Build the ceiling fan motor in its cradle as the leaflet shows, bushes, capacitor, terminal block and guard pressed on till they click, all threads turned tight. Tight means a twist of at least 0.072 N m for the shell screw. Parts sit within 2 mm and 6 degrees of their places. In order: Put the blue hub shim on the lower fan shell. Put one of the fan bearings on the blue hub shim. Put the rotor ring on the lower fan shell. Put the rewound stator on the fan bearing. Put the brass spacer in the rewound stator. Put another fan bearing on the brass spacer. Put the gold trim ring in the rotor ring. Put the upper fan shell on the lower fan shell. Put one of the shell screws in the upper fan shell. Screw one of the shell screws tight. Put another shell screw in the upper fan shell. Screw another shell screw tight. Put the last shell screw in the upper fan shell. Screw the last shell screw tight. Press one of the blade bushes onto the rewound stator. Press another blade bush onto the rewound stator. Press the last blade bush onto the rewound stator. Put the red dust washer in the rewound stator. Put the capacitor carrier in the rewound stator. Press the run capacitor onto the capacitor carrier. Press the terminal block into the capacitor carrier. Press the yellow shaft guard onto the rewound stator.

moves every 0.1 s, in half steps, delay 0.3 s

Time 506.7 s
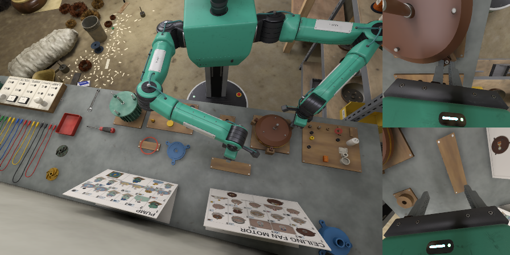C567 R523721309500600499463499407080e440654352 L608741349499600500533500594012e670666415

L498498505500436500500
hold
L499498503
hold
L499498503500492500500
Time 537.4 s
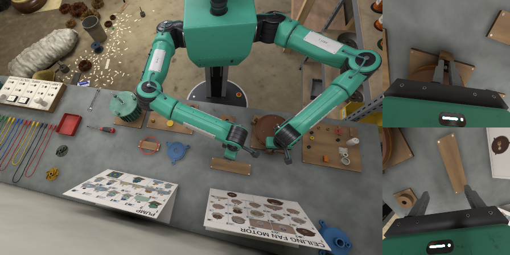C567 R523721309500600499463499407080e441654352 L577741315499600500401499487012e643661375

L496498500500564500500
L494498500500602500500e492504492
L492498501500608500497
L493498503498608501500
L493498503498608501500e497502497
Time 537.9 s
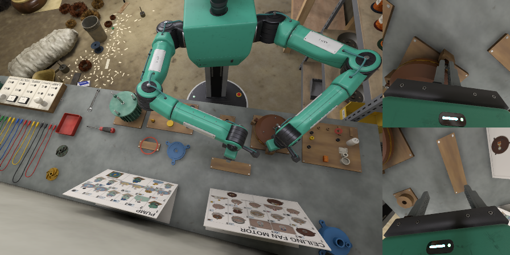C567 R523721309500600499463499407080e440654352 L577741315500600500400500493008e643661375

L493498505500608500500e493500494
L493498505500594500504
L497498503500516500500
L500498500500436500500
L504498498500398500500e497498497
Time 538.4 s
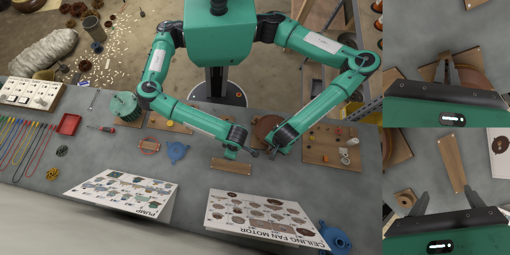C567 R523721309500600499463499407080e441654352 L575741316500600500439500579011e643662375

L504498498500390500500
L504496500500392500500
L505498502500392500500e497494499
L505498502499392498500
L503498503499408498495
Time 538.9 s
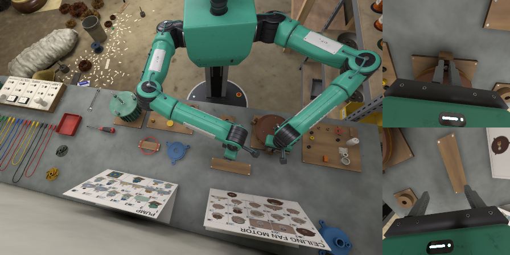C567 R523721309500600499463499407080e441654352 L576741315499600500400499507012e643662375

L499496503500484500500
L494498502500564500500
L492498501500600500500e492504492
L492498501500608500497e492504492
L493498503500608500500e496506495
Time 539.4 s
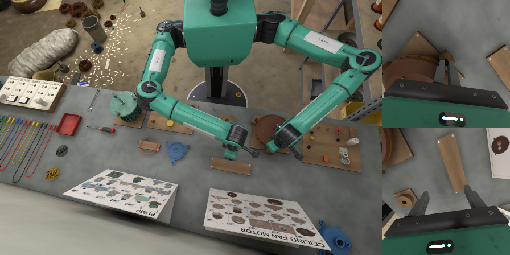C567 R523721309500600499463499407080e440654352 L577741315500600500404500473008e643661375

L493498505500608500500e496506495
L494498507500608500500e497502497
L494498507500594500504
L497496503500516500500
L502496499500436500500
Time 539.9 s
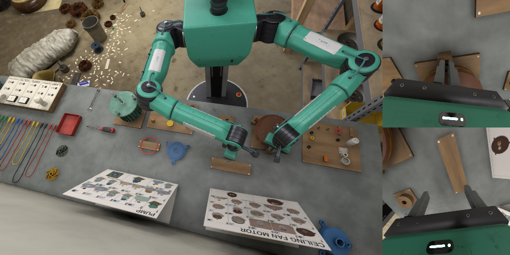C567 R523721309500600499463499407080e440654352 L575741316500600500427500568008e643661375

L504498498500400500500
L504498498500392500500e497496497
L504498500500392500500
L504498500500392500500
L506498504499392498500e500498500
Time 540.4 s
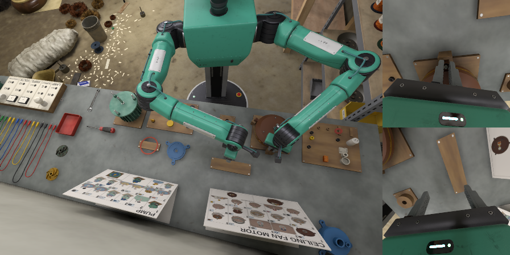C567 R523721309500600499463499407080e441654352 L576741316500600500407500538012e643662375

L504496505499406498495
L499496503500482500500
L494498500500564500500e493502494
L492498501500602500500
L492498501500608500500
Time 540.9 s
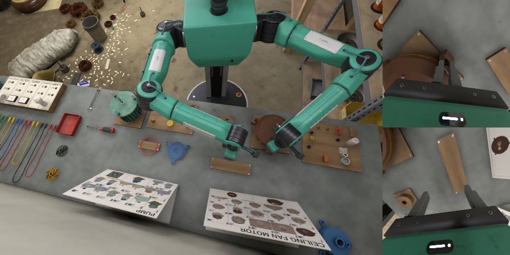C567 R523721309500600499463499407080e441654352 L577741315500600500413500452009e644661376

L493498503500608500497
L491498504500608500500e496504495
L492498506500608500500e496502495
L493498505498594501504e497500497
L497498503500518500500
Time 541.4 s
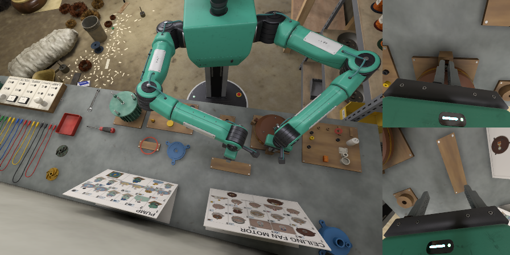C567 R523721309500600499463499407080e440654352 L576741316500600500414500551008e643662375

L502498499500436500500
L504498498500398500500
L504498498500398500500e497498497
L502496499500436500500
hold
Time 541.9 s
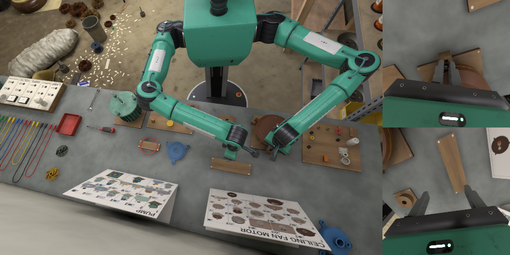C567 R523721309500600499463499407080e441654352 L576741315500600500412500547012e643662375

L499498503
L499498503500500500500
hold
L499498503500492500500
L502500504500454500500
L503500503499414498500
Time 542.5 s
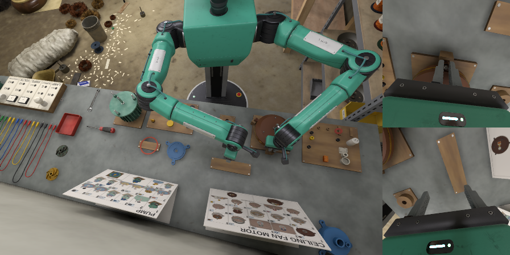C567 R523721309500600499463499407080e440654352 L576741315499600500402499520012e643661375

L505498502499396498500e500496500
L504498505500408500495
L499498503500484500500
L494498502500564500500e493502494
L492498501500600500500
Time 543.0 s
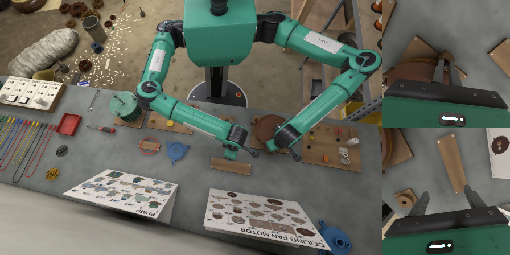C567 R523721309500600499463499407080e441654352 L577741315500600500412500453008e644661376

L493498503500608500497
L493498503500610500504
L493498505500608500500e496504495
L494498507500608500500e497498497
L494498507500594500510
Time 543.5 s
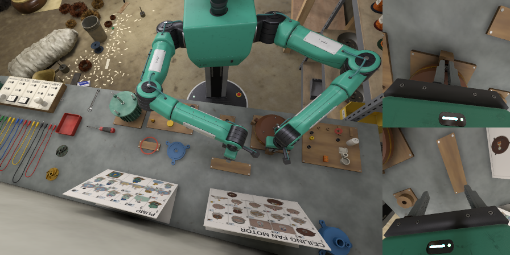C567 R523721309500600499463499407080e440654352 L576741315500600500406500533008e643662375

L497498503500518500504
L503498501500436500500
L506496500500398500500e497496497
L506498498500392500500
L502498499500392500500
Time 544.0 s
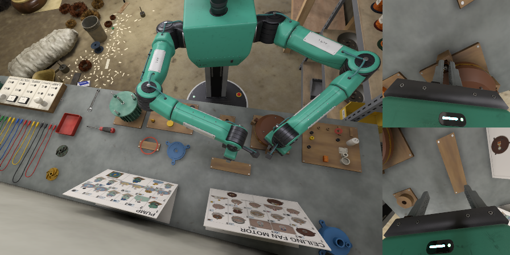C567 R523721309500600499463499407080e441654352 L575741316500600500423500564012e643662375

L503500503500392500500
L506498504500392500500e497494499
L504496505500406500495
L499496503500482500500
L496496500499564498500
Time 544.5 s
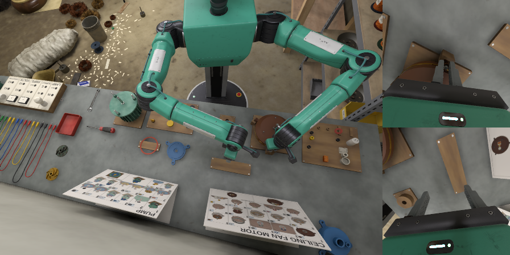C567 R523721309500600499463499407080e441654352 L577741316499600500405499468012e644661376

L492496501499602498497
L492496501500608500500e492504492
L493496503500608500500e493498494
R497498503 L491496504500608500500
L492496506500608500500
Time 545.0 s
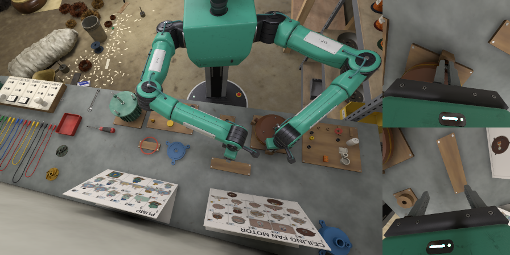C567 R523721309500600499463499407080e440654352 L577741315500600500400500503008e643662375

L493496505500594500504
L497496503500518500500
L500496500500436500500e497496497
L504498498500398500500
L504498498500390500500
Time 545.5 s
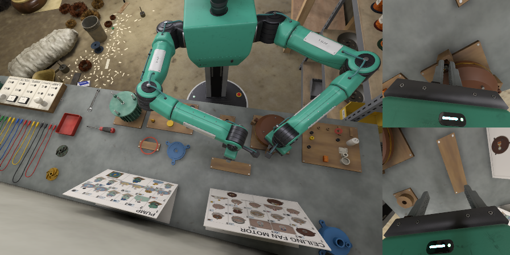C567 R523721309500600499463499407080e440654352 L575741316500600500436500576012e643663375

L504500500500392500500e500500500
L505498502498392501500
L506496504500392500500e501492502
L504498505500406500495
L498498501500482500500
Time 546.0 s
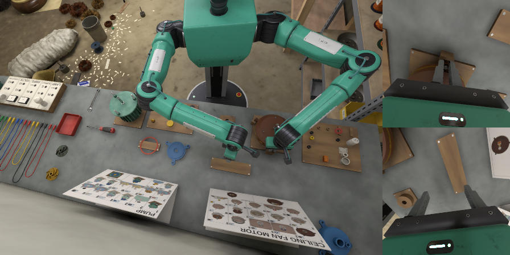C567 R523721309500600499463499407080e440654352 L577741315500600500400500498012e643662375

L494498500500564500500
L492498501499602498500
L492498501499608498497e492504492
L491498504500608500504e493498494
L491498504500610500500
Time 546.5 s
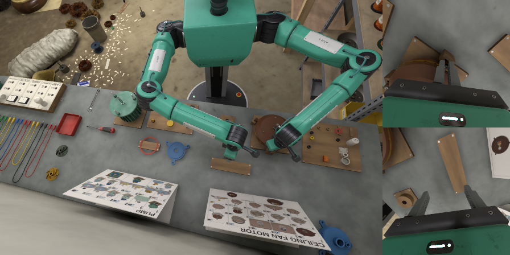C567 R523721309500600499463499407080e440654352 L577741315499600500402499482009e644661376

L492498506500608500500
L493498505501592502510
L497498503501518502504
L503498501500436500500e497498497
L504496500500398500500
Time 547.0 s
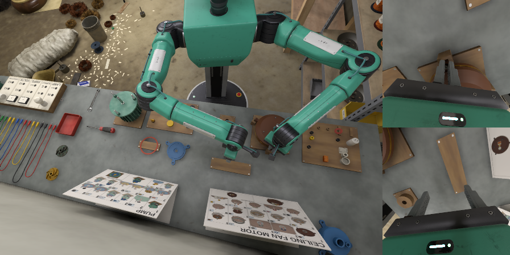C567 R523721309500600499463499407080e440654352 L575741316500600500438500579018e643662375

L504496498500398500500
L502498499500436500500
hold
L499498503
L499498503500500500500
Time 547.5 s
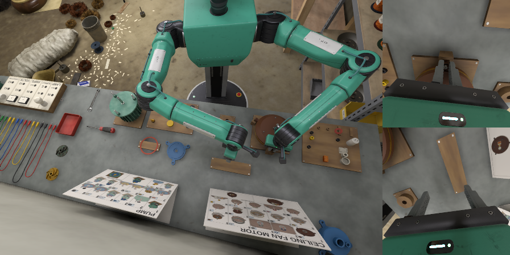C567 R523721309500600499463499407080e440654352 L576741315500600500402500522012e643662375

L499498503500492500500
L501498502500454500500e497492499
L505498502500414500500
L506498504500396500500
L503498503499408498495
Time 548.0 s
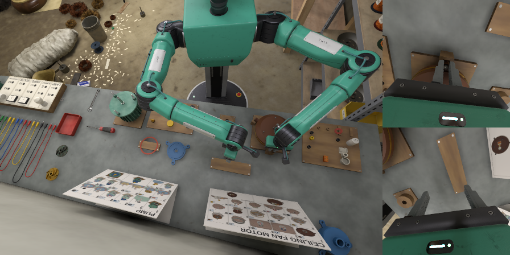C567 R523721309500600499463499407080e440654352 L576741315499600500400499506012e643661375

L499498503499482498500
L496498500500564500497e492502492
L494498500500602500500
L492498501500608500500
L493498503500610500500
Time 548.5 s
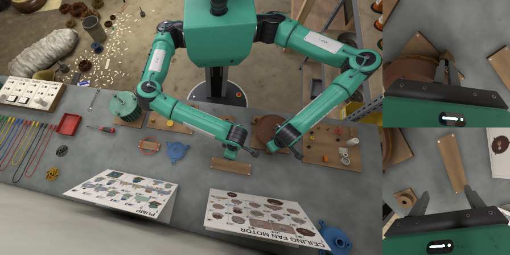C567 R523721309500600499463499407080e440654352 L577741315500600500404499473008e644661376

L493498503500608500500e493502494
L493498505500608500500e493500494
L493496505498594501504e497502497
L497496503498518501500
L502498499500436500500
